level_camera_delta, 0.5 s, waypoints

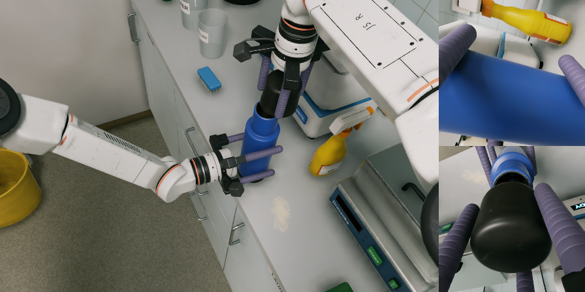R 145 533 482, 0 100 0, -79 0 61, 71. L 152 721 476, 94 0 33, 17 87 -47, 103. Camera 833, 4 83 56, 100 -5 0

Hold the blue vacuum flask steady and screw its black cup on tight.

R499508500500500500489 L499505500500500500486
